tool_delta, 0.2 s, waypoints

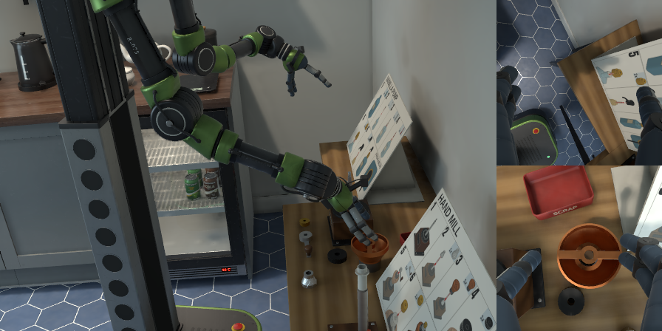R 214 858 1285, 57 82 -4, -8 0 -100, 88, tips 0 -52 145, 12 52 147, -12 52 147. L 142 746 2016, 41 91 10, 79 -30 -54, 126, tips 0 75 145, 12 -74 147, -12 -74 147. Base. Camera 974, -5 45 89, 99 10 0

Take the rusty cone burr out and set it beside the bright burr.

R520455457498479504479t500513500i500488500m500488500 L500500500
